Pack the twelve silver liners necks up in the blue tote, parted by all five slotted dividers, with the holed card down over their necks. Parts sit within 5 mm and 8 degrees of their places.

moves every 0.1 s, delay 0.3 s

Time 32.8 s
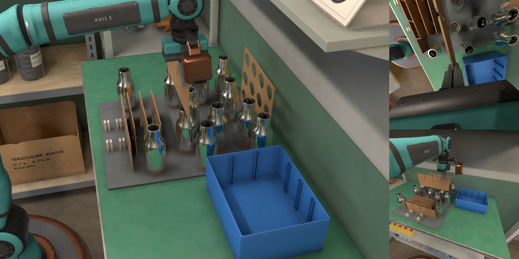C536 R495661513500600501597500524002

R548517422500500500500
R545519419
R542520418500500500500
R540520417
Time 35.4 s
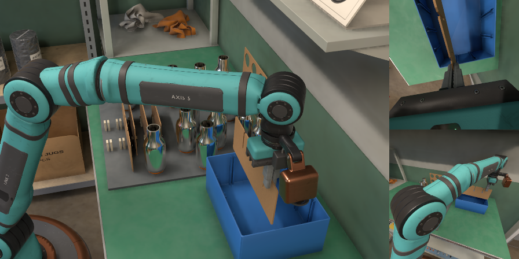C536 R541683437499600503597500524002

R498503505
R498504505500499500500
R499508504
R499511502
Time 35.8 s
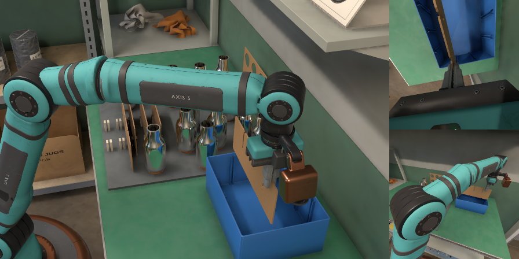C536 R541683438499600503597500524002

R500513499
R500513497
R499511498499500499500
R499509500
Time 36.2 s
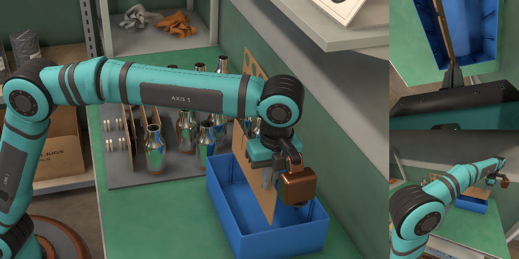C536 R541686439499600503597501525002

R498511502498500499500
R498513503497500499500
R498511503
hold
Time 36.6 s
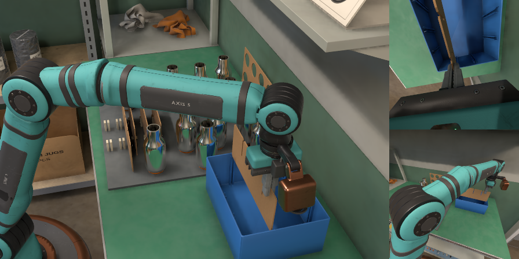C536 R541690438499600502597500525002

hold
R498500501
hold
hold
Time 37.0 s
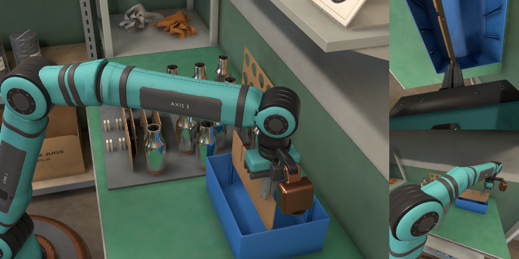C536 R541693439500600500597500525002

R499510501
R499522501
R499537501
R499545501
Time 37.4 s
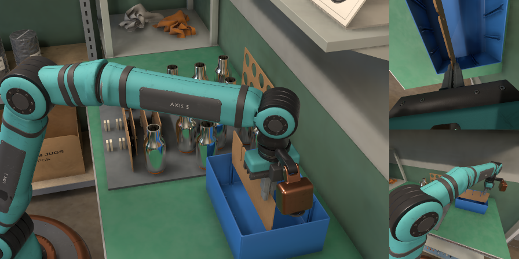C536 R541693439500600500597500525002

R498544501
R498539501
R499529501
R499521501
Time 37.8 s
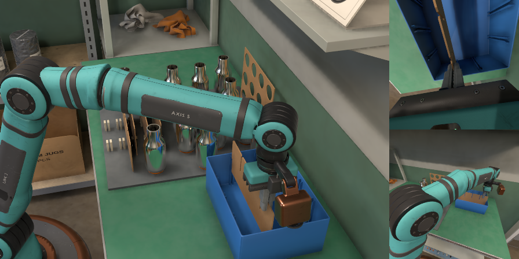C536 R541704439500600500597500525002

R499513501
R499506501500500500512
hold
hold
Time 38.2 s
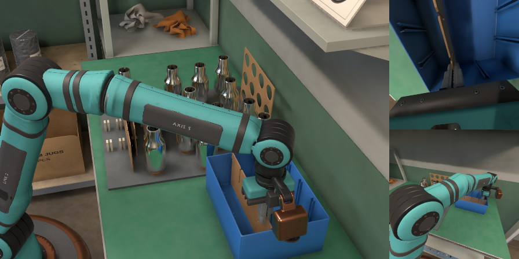C536 R541714439500600500597500525002

hold
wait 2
R499484500
R498470501
R495456504
